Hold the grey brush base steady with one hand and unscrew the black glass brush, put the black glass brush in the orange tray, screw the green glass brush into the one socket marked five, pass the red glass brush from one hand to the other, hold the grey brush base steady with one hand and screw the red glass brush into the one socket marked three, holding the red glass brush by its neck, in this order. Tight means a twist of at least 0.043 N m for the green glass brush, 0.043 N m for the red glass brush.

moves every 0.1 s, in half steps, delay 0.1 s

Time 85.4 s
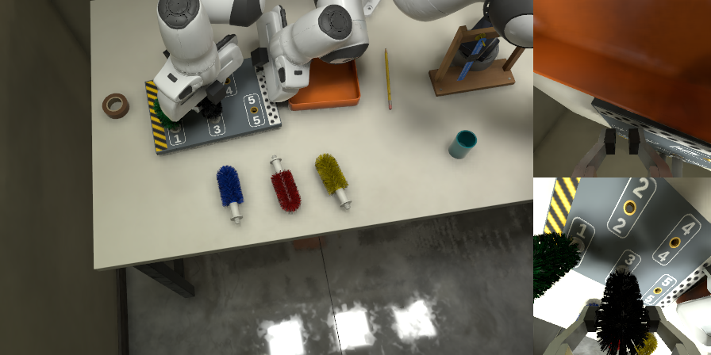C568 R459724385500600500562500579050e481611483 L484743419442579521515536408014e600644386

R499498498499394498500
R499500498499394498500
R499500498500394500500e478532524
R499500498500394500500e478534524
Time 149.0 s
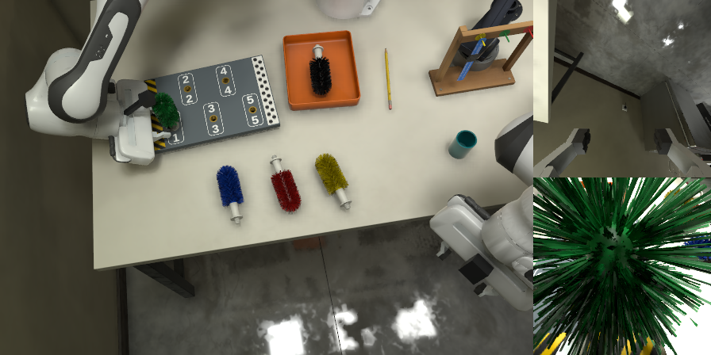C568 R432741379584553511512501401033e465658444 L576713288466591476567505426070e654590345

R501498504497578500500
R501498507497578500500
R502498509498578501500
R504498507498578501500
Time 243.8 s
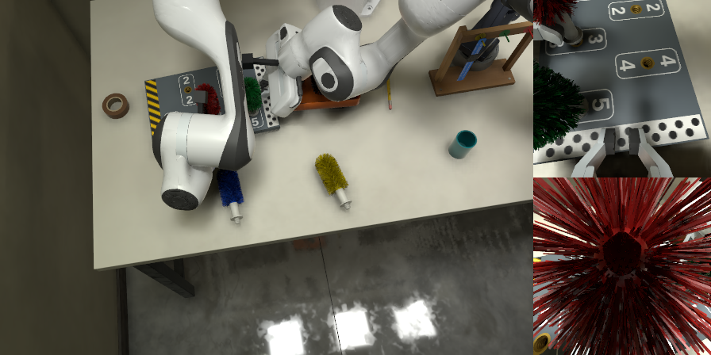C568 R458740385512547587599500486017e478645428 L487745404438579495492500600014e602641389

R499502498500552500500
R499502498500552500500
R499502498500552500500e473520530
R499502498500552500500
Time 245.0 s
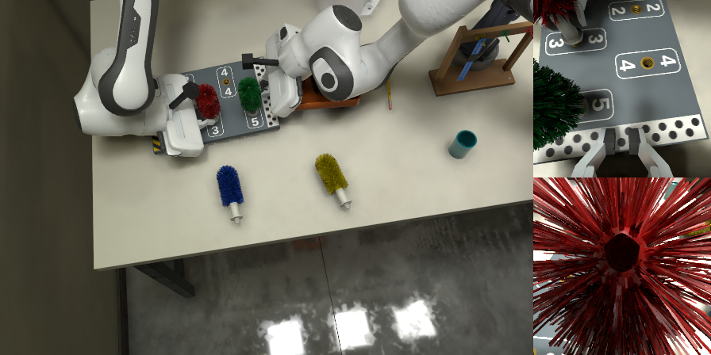C568 R458740385586547520522500403017e464646453 L487745404438579495492500600014e602641389

R499504498500554500500
R499504498500552500500
R499504498501552502500e505468559
R499504498501554502500
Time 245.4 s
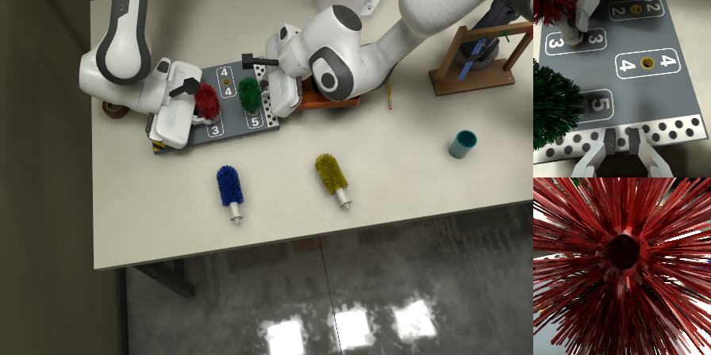C568 R458740385587546484482500402017e464638466 L487745404438579495492500600014e602641389

R499504498500554500500 L500514500
R499504498500552500500
R499504498503552500500 L502514499
R499504498503552500500 L502512499
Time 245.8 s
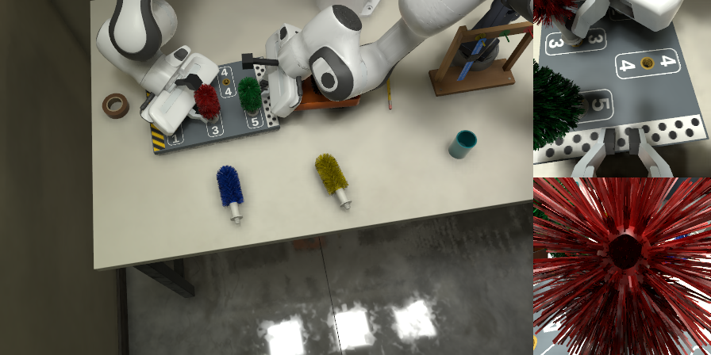C568 R458740384574546451445499417017e466631478 L486745404438579495492500600014e602641389

R499502498503552500500
R499502498502552499500 L502514499
R499502498502544499500e502508543
R499502498502532499500
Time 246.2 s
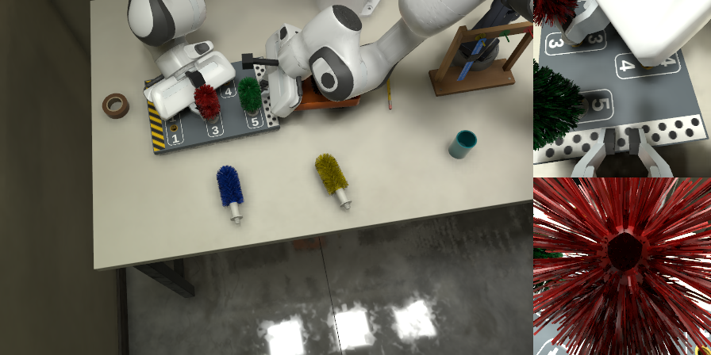C568 R458740384548546426416499445017e469627488 L486745404438579495492500600014e602641389

R499502498502518499500
hold
hold
R500500500500500500500
hold
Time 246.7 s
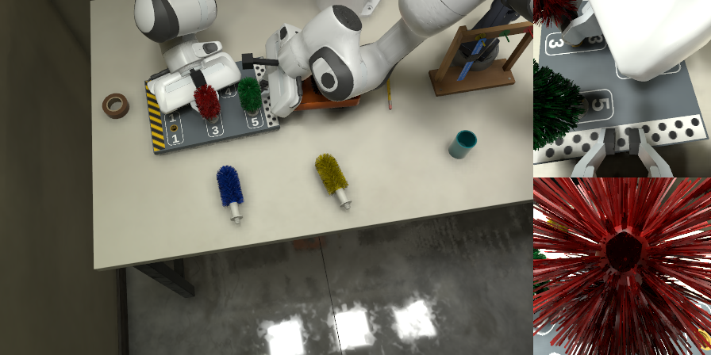C568 R458740384540547421411500455017e469629493 L486745404438579495492500600014e602641389

hold
hold
R500500500500500500516
L502512499
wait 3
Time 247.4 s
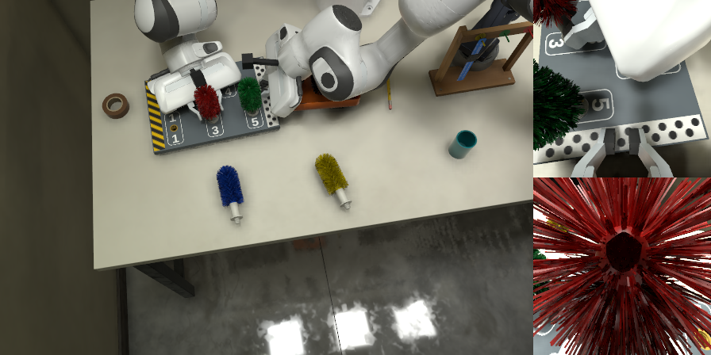C568 R458740384540547421411500455033e469629493 L486745404438579495492500600014e602641389

R497502503500488500500
R495502504503472500500
R493500504503454500500
R493498504501438502500
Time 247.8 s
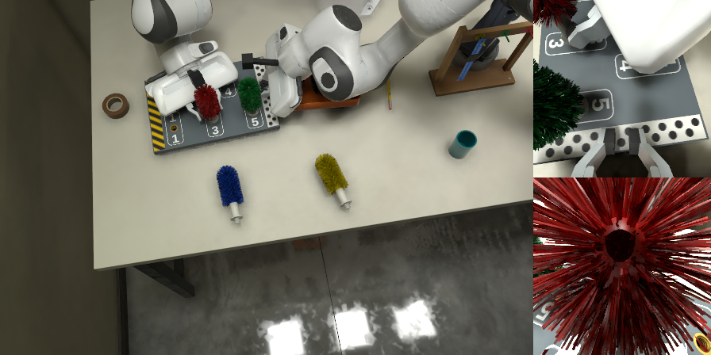C568 R457740385547547426416500446033e469628489 L486745404438579495492500600014e602641389

R493500504501430502500
R496500498501428502500
R499500496501428502500
R499500496501428502500e482548434
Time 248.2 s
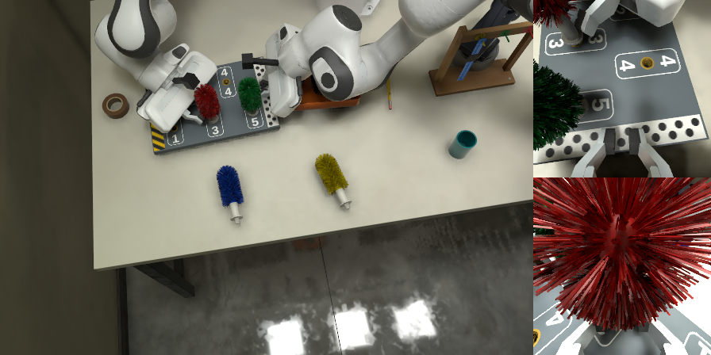C568 R456740385577548458452500412033e467631476 L486745404438579495492500600014e602641389

R499502496501428502500e486552431
R500502494501428502500e494552421
R501500492500426503500e503548417
R502500493500426503500
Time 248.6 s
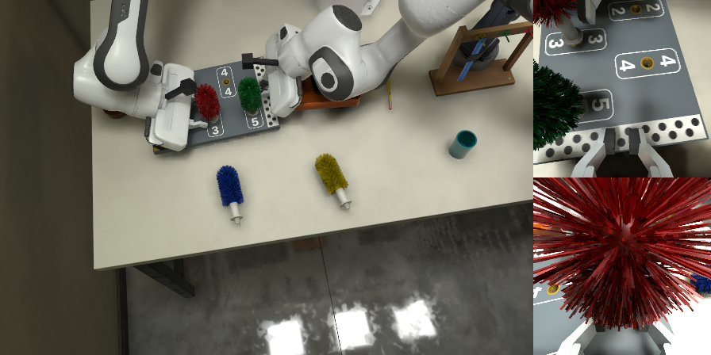C568 R455740385586550504504500400033e464641461 L486745404438579495492500600014e602641389

R504500492500426500500
R505500491500426500500
R505502493500428500500
R506500492500426503500
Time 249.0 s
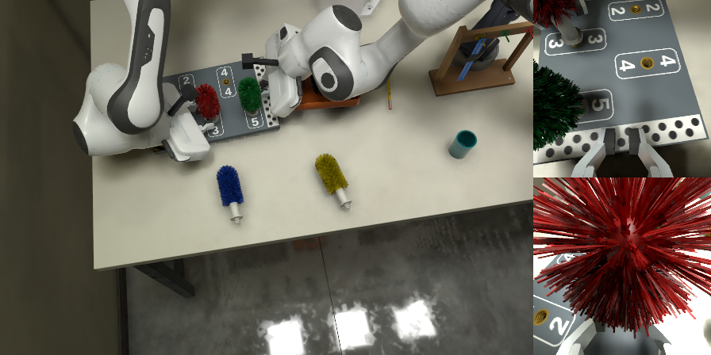C568 R455740384571552548556500417033e468649443 L486745404438579495492500600014e602641389

R508502494500426503500e533498449
R508498494498426501500
R507502499500428500500
R510500499498430501500 L502512499
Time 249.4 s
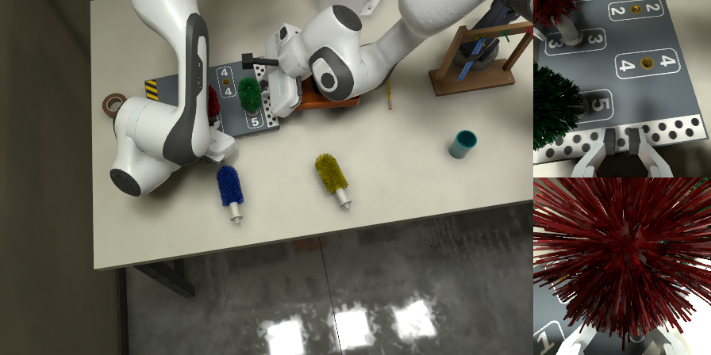C568 R456740383535553577591500458033e474648432 L486745404438579495492500600014e602641389

R508500506497444500500
R504498507497460500500
R502500506500478500500
R503502500500492500500
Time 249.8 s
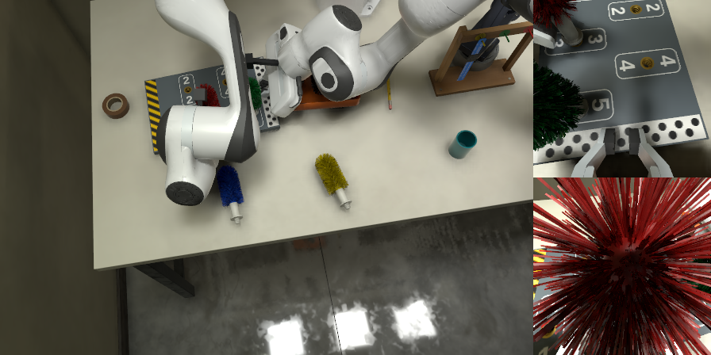C568 R457739384500554584600500500033e479640430 L486745404438579495492500600014e602641389

L502514499
hold
R500500500500500500483 L502512499
hold
hold
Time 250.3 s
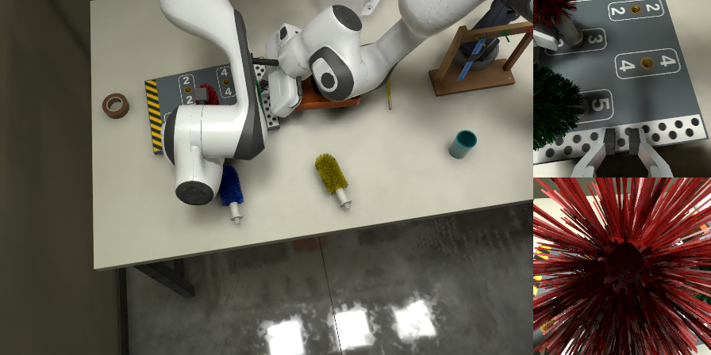C568 R457740384497554584600500503033e479639430 L486745404438579495492500600014e602641389

hold
R500500500500502500497
R498500501500514500500e490510506
R498500501500530500500
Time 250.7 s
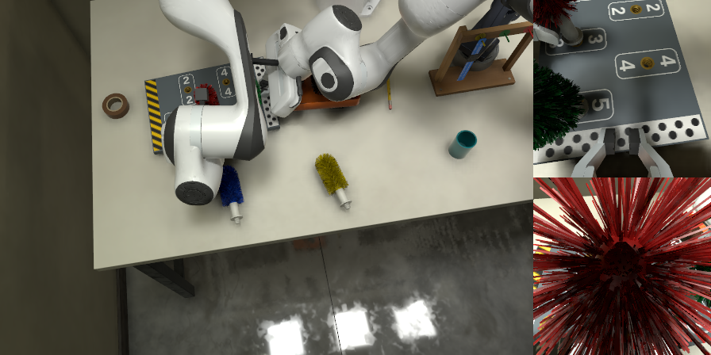C568 R458740384499554584600500502017e479639430 L486745404438579495492500600014e602641389

R498500501500546500500
R498500501500558500500
R498500501500562500500
R498500501499562498500e472518532
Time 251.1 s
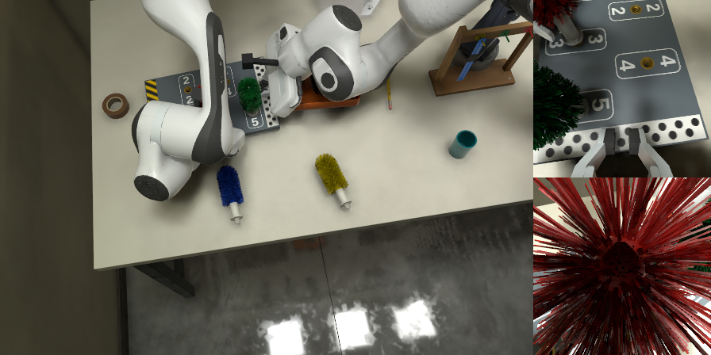C568 R457740384530554579594500465017e476644432 L486745404438579495492500600014e602641389

R498500501499562498500e469512541
R498500501500564500500e470504548
R498500501500564500500
R501500502499562498500
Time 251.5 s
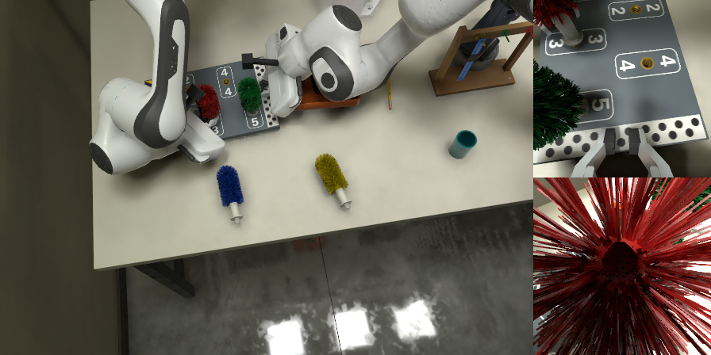C568 R457740384563554556566501425017e470647440 L486745404438579495492500600014e602641389

R501500502499562498500
R501500502499562498500
R501500502500562500500e488468573
R501500502500564500500
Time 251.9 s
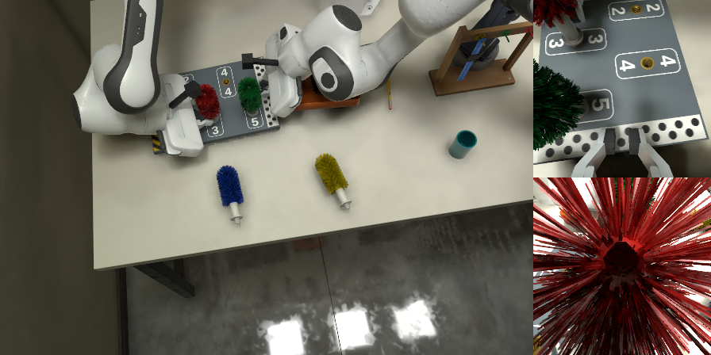C568 R457740384582554521524500403017e465642453 L486745404438579495492500600014e602641389

R501500502500564500500
R501500502498562501500 L502514499
R501500502498562501500
R503500500500562500500
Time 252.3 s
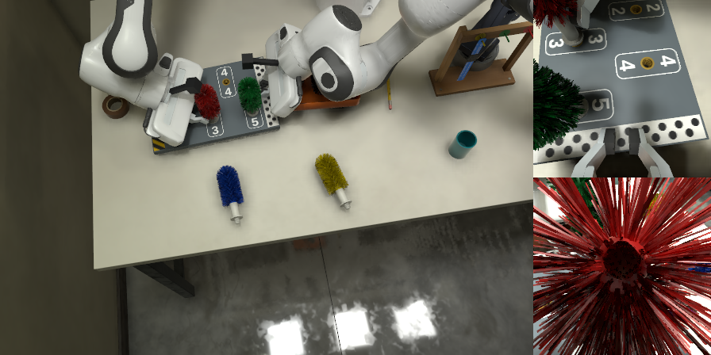C568 R457740385582554480476500403017e466634468 L486745404438579495492500600014e602641389

R503500500500562500500e515468555
R503500500500562500500e515474555
R503500500500562500500
R502500499500560500500
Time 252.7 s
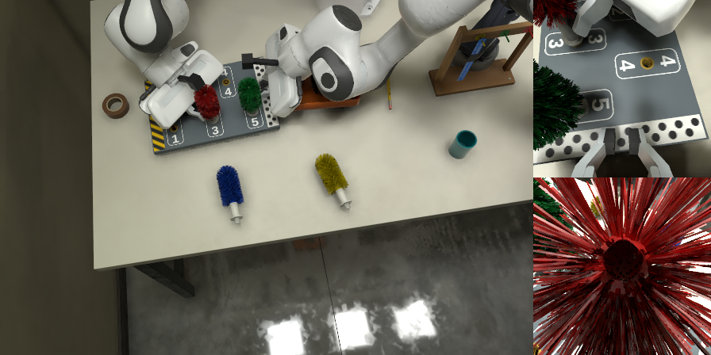C568 R457740385562554443433500426017e469627481 L486745404438579495492500600014e602641389

R502498499500550500500
R502498499500538500516
R502498499500520500500
L502512499
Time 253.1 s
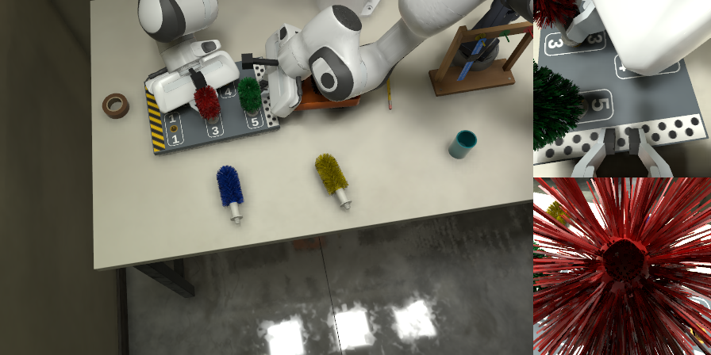C568 R457740385538554425411500455017e470626491 L486745404438579495492500600014e602641389

hold
R498502501502500499500 L502514499
hold
L502512499
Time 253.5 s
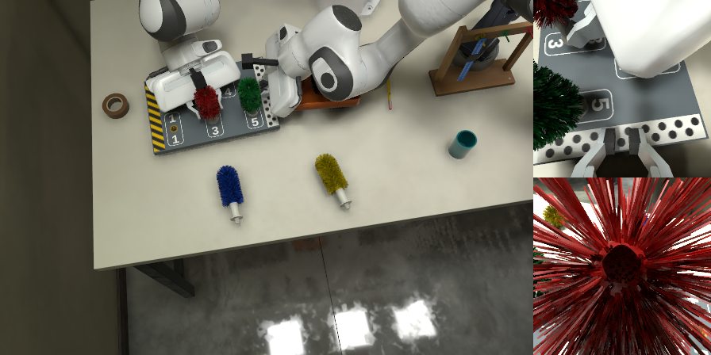C568 R457740385538554425411500455033e470626491 L486745404438579495492500600014e602641389

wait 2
R497500503498484501500
R495500504497468500500
R493498504500450500500
R491500502500436500500
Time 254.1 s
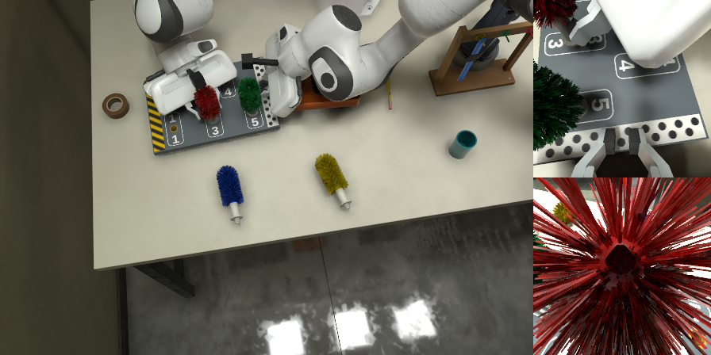C568 R457740385546553429417500445033e471625488 L486745404438579495492500600014e602641389

R492498499500430500500e482526447
R496502498500430500500e478538448
R498500494500428500500e480544439
R499502493503428500500e482548432
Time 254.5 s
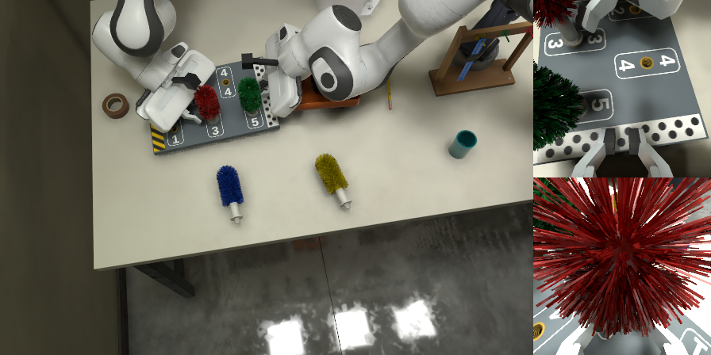C568 R455740385575554461454499411033e467629477 L486745404438579495492500600014e602641389

R499502493503428500500
R502502493500428500500
R504500492500428500500
R502500490500426500500
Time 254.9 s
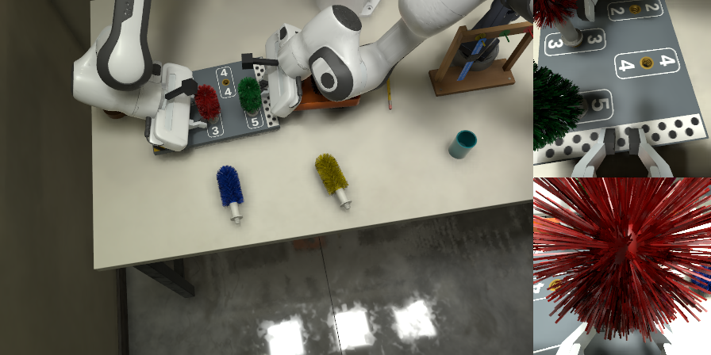C568 R455740385584554506507500400033e464639461 L486745404438579495492500600014e602641389

R505502491502426499500
R506502492502426499500
R506502492500426500500e527524430
R508500491500426500500e531512440
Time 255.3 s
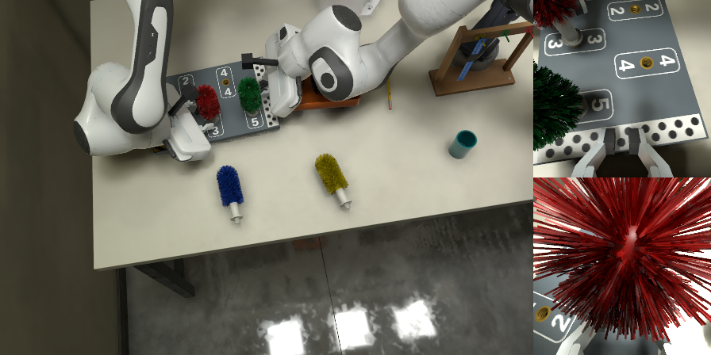C568 R455740383568554549558500419033e468647443 L486745404438579495492500600014e602641389

R508500494501428502500e533500449
R510500494501428502500
R508502501500428500500
R508502504500432500500 L502514499
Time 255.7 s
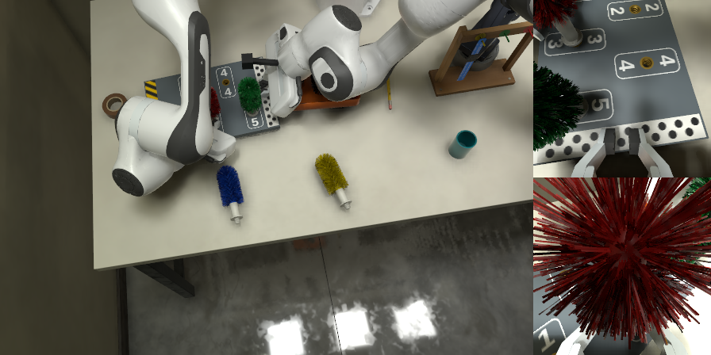C568 R456740382533554577592500461033e474647432 L486745404438579495492500600014e602641389

R505502506500446500500
R505500506500462500482
R504500505500482500500
hold
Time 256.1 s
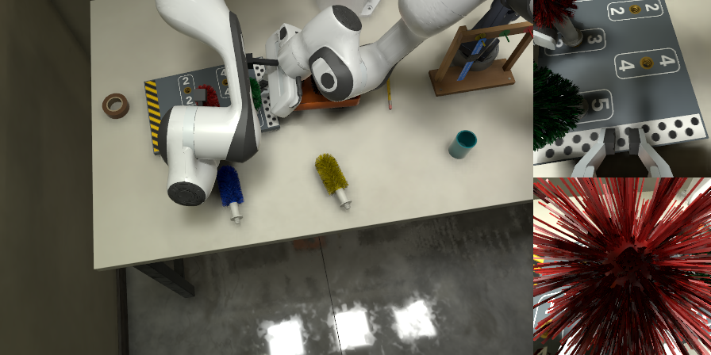C568 R457740384500554584600500501033e479640430 L486745404438579495492500600014e602641389

hold
R500500500500500500500
hold
R500500500500500500497
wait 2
R500498500499516498500
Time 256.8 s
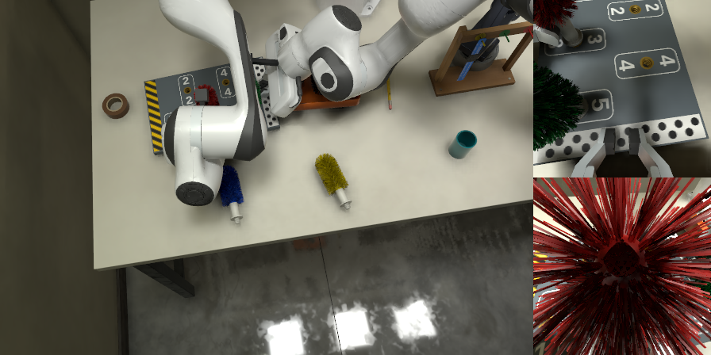C568 R458740384497554584600500503017e479640430 L486745404438579495492500600014e602641389

R498498501499536498500e484520508 L502512499
R498498501500550500500e477528514
R498498501500558500500
R498498501500562500500
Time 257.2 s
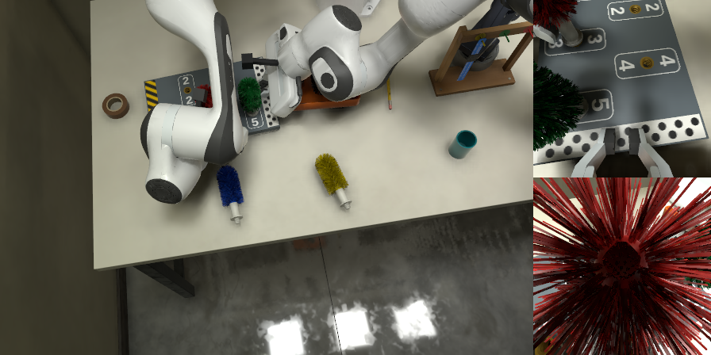C568 R457740384521554581597500474017e476644431 L486745404438579495492500600014e602641389

R498498501499564498500
R498498501499564498500
R500500503500564500500e470502551
R501498502500564500500
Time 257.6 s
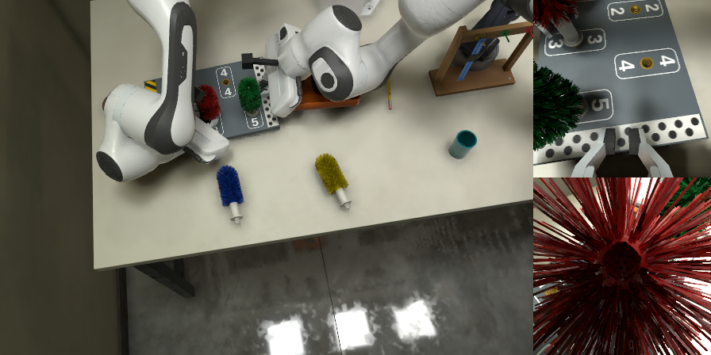C568 R457740384557554562573500432017e471647437 L486745404438578495492500600014e602641389

R500498503499562498500
R501498502499562498500
R501498502499564498500
R501498502499564498500e489466574
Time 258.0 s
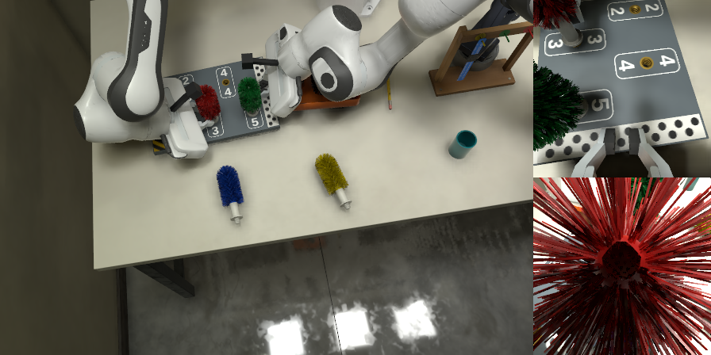C568 R457740384579554528533500406017e466644450 L486745404438579495492500600014e602641389

R501500502500562500500e495464575
R501500502500562500500
R501500502500562500500 L502514499
R503500503500564500500
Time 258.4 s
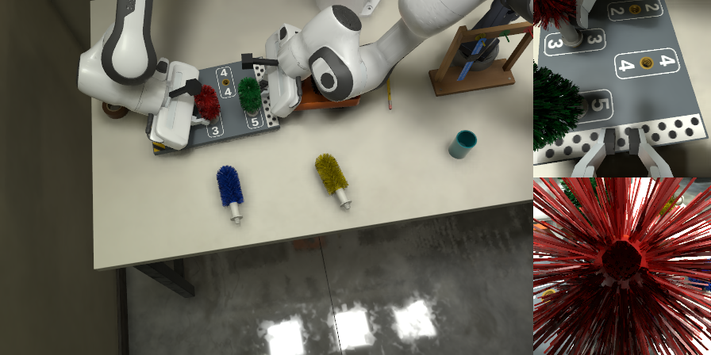C568 R457740385583554488486500401017e465637466 L486745404438579495492500600014e602641389

R501500502497564500500
R501500502499562498500
R503500500500560500500e515474555
R503498500500560500500
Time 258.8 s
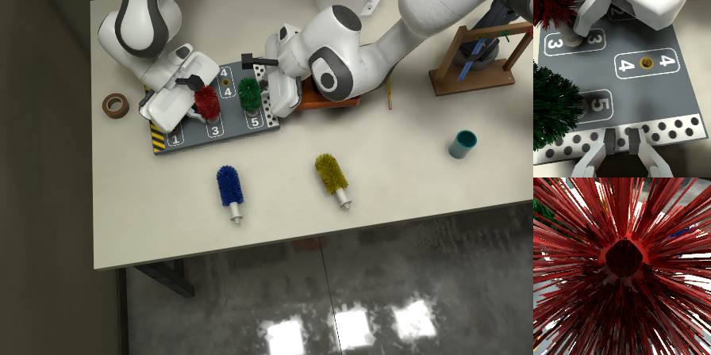C568 R457740385568553449440499420017e468628479 L486745404438579495492500600014e602641389

R503498500502560499500
R502498499502548499500
R502498499500534500516
R502498499500518500500
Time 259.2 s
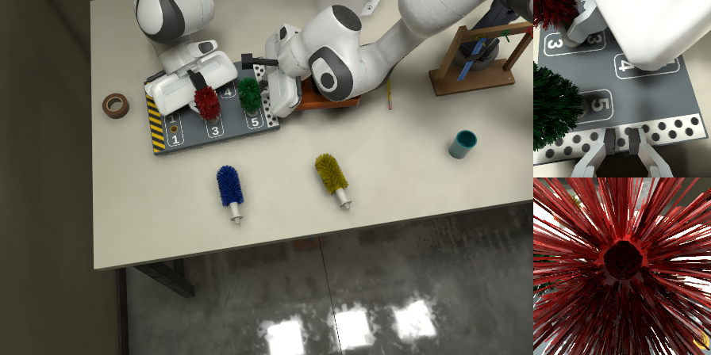C568 R457740385541554427413500451017e470626490 L486745404438579495492500600014e602641389

hold
hold
hold
hold
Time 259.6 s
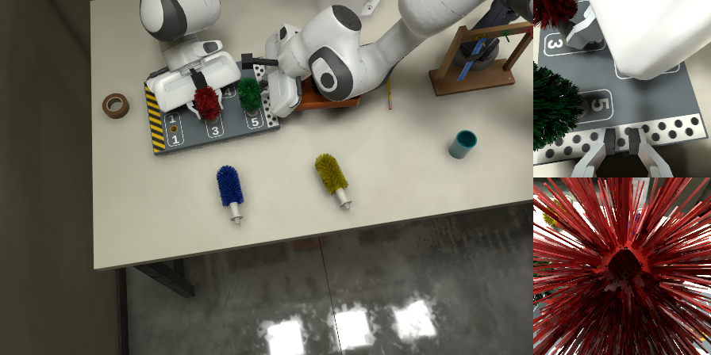C568 R457740385538554424411500455033e470627492 L486745404438579495492500600014e602641389

hold
hold
R497500503500486500500
R493500504500468500500
R490500503500450500500
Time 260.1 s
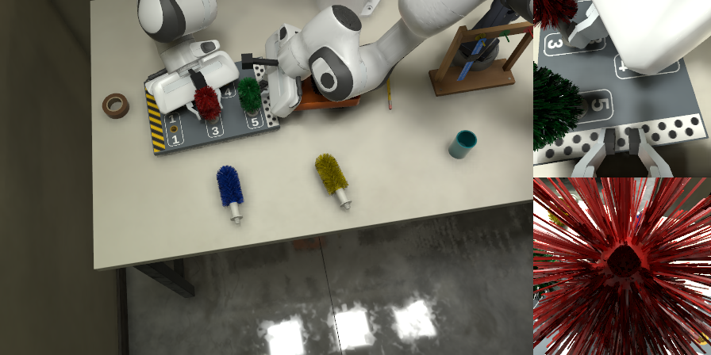C568 R457740385543554428414500448033e470627491 L486745404438579495492500600014e602641389

R491500502500436500500
R494500500500430500500e482524447
R497500497502428499500e478538446 L502512499
R498502494501428502500
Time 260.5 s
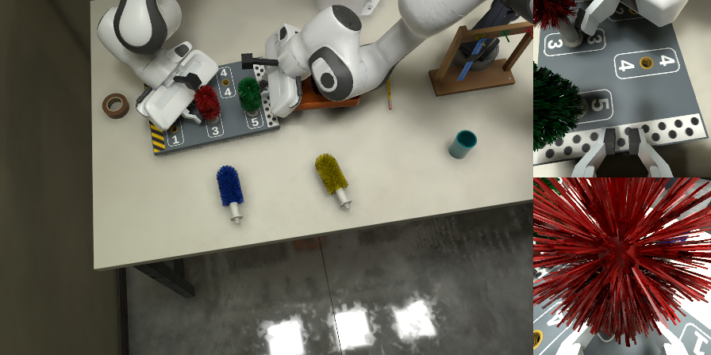C568 R455740386572554456448500414033e468628480 L486745404438579495492500600014e602641389

R499502493501428502500
R499502493502428499500
R501500492502428499500
R504500492500428500500
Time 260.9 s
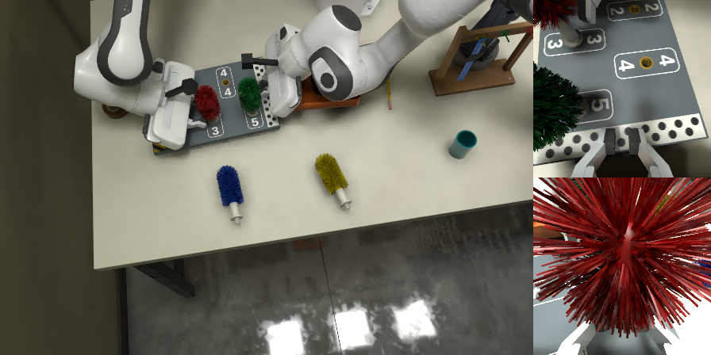C568 R455740385584554500500500400033e465637465 L486745404438579495492500600014e602641389

R505502491500428500500
R505502491502426499500e516546419
R505500491502426499500
R506502492502426499500
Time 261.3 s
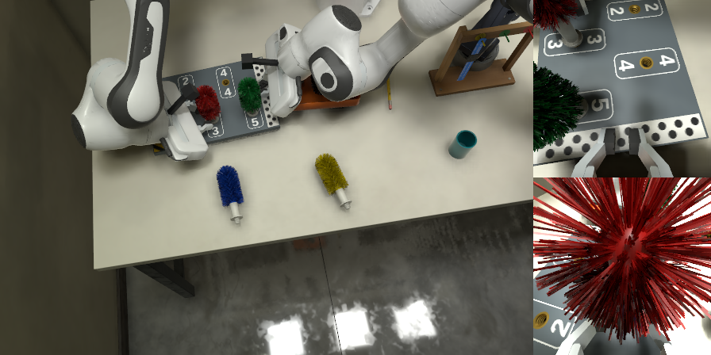C568 R455740383571554544552500415033e466646448 L486745404438579495492500600014e602641389

R509502492500426500500
R510502494500426500500
R509500495500428500500 L503512500
R509502498500428500500e526478475
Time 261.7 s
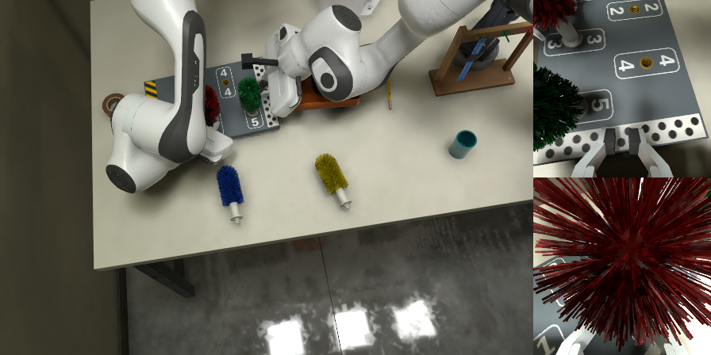C568 R456740382538554575589500455033e473648434 L486745404438579495492500600014e602641389

R508502504500432500500
R508500506500448500500 L503514500
R507500505500464500482
R503502503500480500500
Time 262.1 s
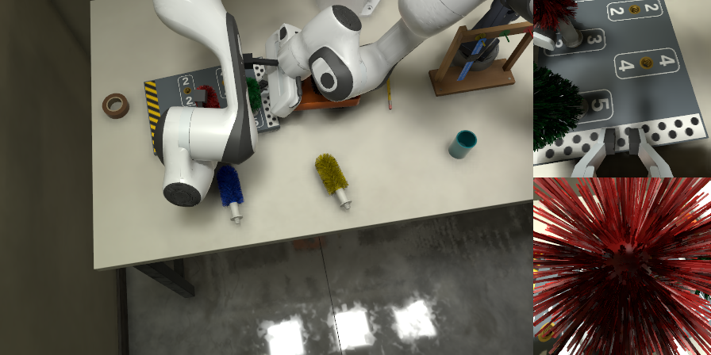C568 R457740383502554584600500497033e478642430 L486745404438579495492500600014e602641389

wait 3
R498500501500500500497
hold
hold
R498500501497518500500
